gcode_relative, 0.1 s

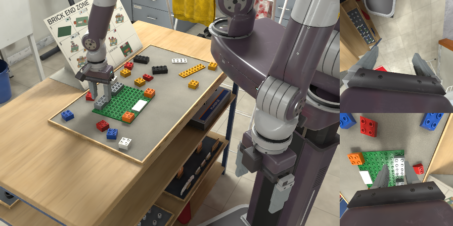R 402 -441 65, 0 0 -100, 68 -73 0, 43. L 317 265 259, 0 0 -100, 0 100 0, 94. Base. Camera 713 592 832, -39 -68 -62, -87 49 1

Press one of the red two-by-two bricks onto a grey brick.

T1 G91 G1 X4.3 Y12.5 Z1.4 A-0.1 B0.0 C8.4 S43.4
